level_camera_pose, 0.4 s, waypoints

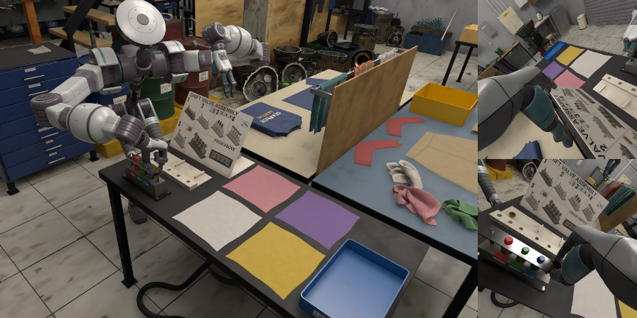R -290 805 1180, 0 100 0, 65 0 76, 10, tips 22 37 153, 24 79 155, 9 56 79. L -50 597 1546, 0 100 0, -54 0 84, 119, tips 22 14 152, 30 -130 154, 6 -130 154. Base. Camera 941, 3 53 85, 100 -5 0
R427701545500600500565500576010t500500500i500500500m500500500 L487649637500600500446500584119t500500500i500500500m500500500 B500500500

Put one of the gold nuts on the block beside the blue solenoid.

R427701545500600500565500576016t495496500i505504500m500500503
